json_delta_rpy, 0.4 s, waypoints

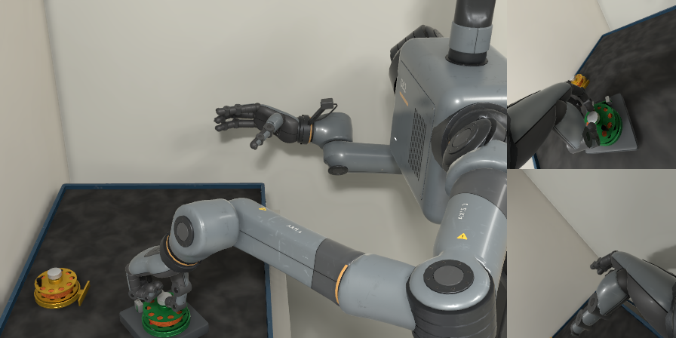R 422 -244 166, 81 58 -6, 58 -79 21, 96, tips 17 -13 122, 29 106 123, 6 107 125, -18 107 121. L 563 186 64, 0 0 -100, -80 60 0, 9, tips 16 -30 108, 26 -66 109, 6 -44 75, -13 -40 67. Base. Camera 471 1053 783, -6 -87 -48, -100 6 0

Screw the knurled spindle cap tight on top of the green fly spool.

{"right": {"position": {"x": 0.4, "y": -0.2, "z": -0.1}}, "left": {"position": {"x": 1.6, "y": -2.4, "z": 0.0}, "rotation": {"roll": 0.6, "pitch": 0.0, "yaw": -33.6}, "grip": 0.00, "thumb": {"thumb_x": 1.6, "thumb_y": -5.8, "thumb_z": -3.2}, "index": {"index_x": -1.0, "index_y": 11.2, "index_z": -4.3}, "middle": {"middle_x": 0.0, "middle_y": -0.1, "middle_z": -4.0}, "ring": {"ring_x": 0.0, "ring_y": 0.0, "ring_z": -4.0}}}
